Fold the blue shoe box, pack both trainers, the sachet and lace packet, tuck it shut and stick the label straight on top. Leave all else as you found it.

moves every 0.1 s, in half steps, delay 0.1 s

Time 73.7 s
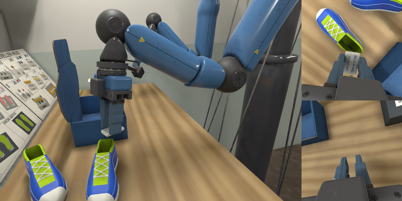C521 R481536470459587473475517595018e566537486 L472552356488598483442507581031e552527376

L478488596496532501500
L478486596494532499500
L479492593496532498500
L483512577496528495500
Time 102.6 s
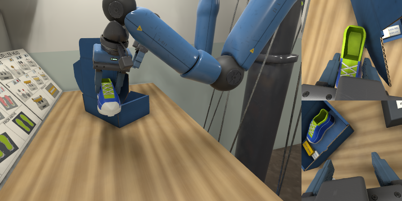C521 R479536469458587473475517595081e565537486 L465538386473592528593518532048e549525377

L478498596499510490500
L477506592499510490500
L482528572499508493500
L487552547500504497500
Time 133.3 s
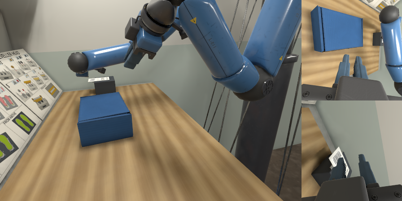C521 R416537479475525593507404528030e502504456 L484517376451567555496435576013e567532369

hold
hold
R500506500e497504500 L501506502e500506500
R500520500e497518500 L500520500e500520500
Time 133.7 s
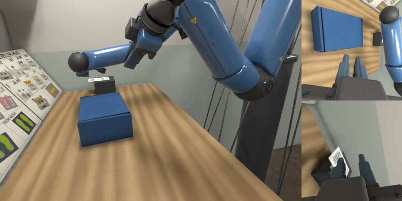C521 R417538479475525594507404528030e502504456 L485518377451567555496435576013e567532369

R500536500e497532500 L500536500e500534500
R500548500e496536498 L500548500e504542502
R500548500e496536498 L500548500e504542502
R500542500e497536500 L500544500e501540502
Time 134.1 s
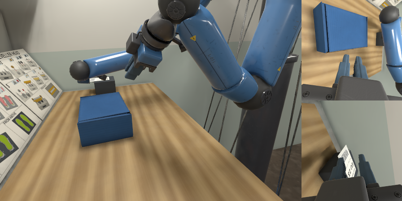C521 R417548479475525594507404528030e502512456 L484527376451567555496435576013e568541369

R500536500e499538498 L503538500e500540500
R500534500e500540500 L503534500e497538500
R500526500e504544502 L500526500e492536496
Re504530502 Le492520496
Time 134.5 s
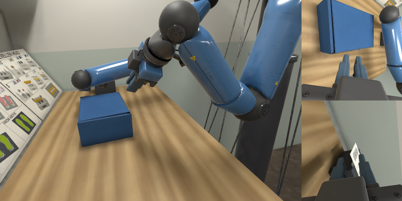C521 R417555479475525593507404528030e502521456 L485535376451567555496435576013e567549369

hold
hold
hold
hold
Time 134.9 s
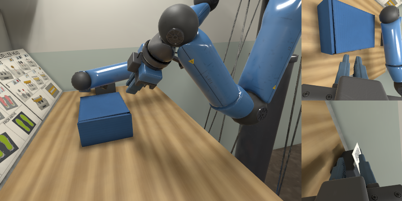C521 R417555479475525593507404528030e502522456 L485535376451567555497435576013e567550369

R497504521503500500500
R495508541508500501500
R494508546508500501500
R495504541507500502500
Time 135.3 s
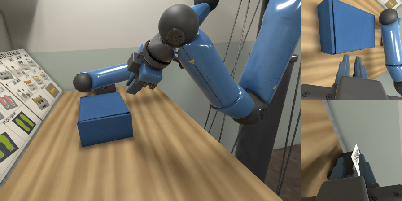C521 R416556486475521595507403524030e502523459 L484535376451567555496435576013e567550369

R495500535507500502500
R496500529507500502500
R497500518
hold
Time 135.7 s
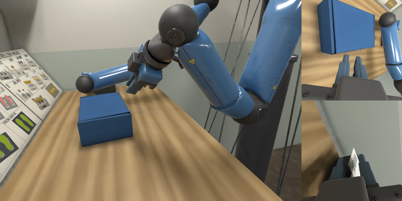C521 R415557492475517595509402519030e501524462 L484535376451567555496435576013e567550369

hold
R502498499500500500470
hold
hold
hold
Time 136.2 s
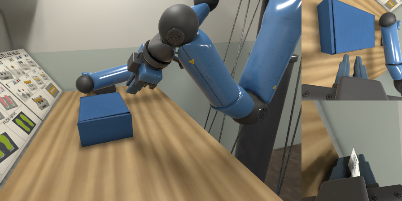C521 R415556492475517595509402519016e501524462 L484535376451567555496435576013e567550369

hold
hold
hold
R500494500
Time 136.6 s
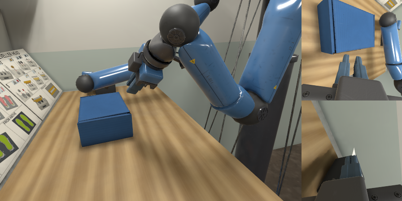C521 R415556492475516595509402519000e501524462 L485535376451567555497435576013e567550369

R500480500
R500468500
R500464500
R501458502
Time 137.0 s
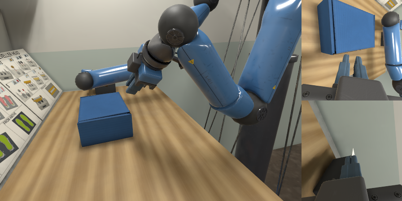C521 R415551492475517595509402520000e504526463 L484535376451567555496435576013e567550369

R500452500
R500448500
R500450500
R500468500
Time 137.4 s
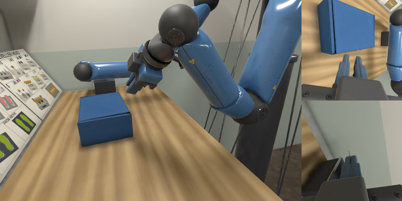C521 R415540492475517595509402520000e505527463 L484535376451567555496435576013e567550369

hold
hold
hold
R508496485495484497500 L479498512499496493500
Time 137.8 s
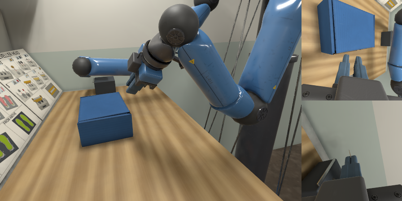C521 R415538492475517595509402519000e505527463 L484535376451567555496435576013e567550369

R518494472488466495500 L457494523501492486500
R524494467486458493500 L451492528503490485500
R526490460482452491500 L445492530502488483500
R531490450481444490500 L433492535502486480500
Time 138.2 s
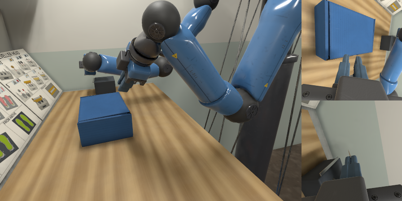C521 R418537486453527584498404529000e521541467 L475534381455572553485435575013e556546369

R533488446483440488500 L425490539502486477500
R534490443486436486500 L421490540502486475500
R534490441487432485500 L420490541501484473500
R537490441489432483500 L421490543501484473500
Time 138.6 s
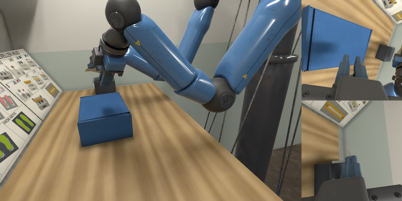C521 R427534472421544543468411534000e536549473 L456532391465580549463440571013e538536372

R537492441492432484500 L443490532500490482500
R535494439495430488500 L476494512
R537494438495430491500 L497498500500498500500
R540494435498430491500
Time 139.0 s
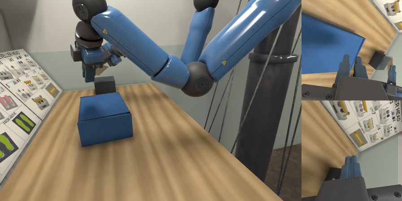C521 R434533460415553502449416517000e544552479 L448531395470583548454444569013e531530374

R537498435499428496500
R534504438496428501500
R535504439493428504500
R537504438493428504500
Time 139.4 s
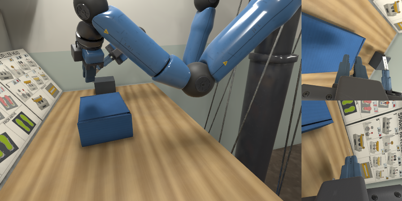C521 R443532445427553457446416489000e546553482 L449531395469582548454443569013e531530374

R537506438491430505500 L500500500
R535508439485430507500
R535508439481430505500
R535508442481430505500
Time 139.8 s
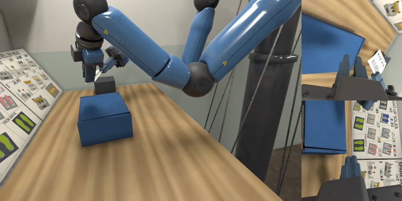C521 R451533431457544421462412471000e541552484 L449531395469582548454443569013e531530374

R535510442477432504500
R534512441475432498500
R534512441473432496500
R534510443473434496500
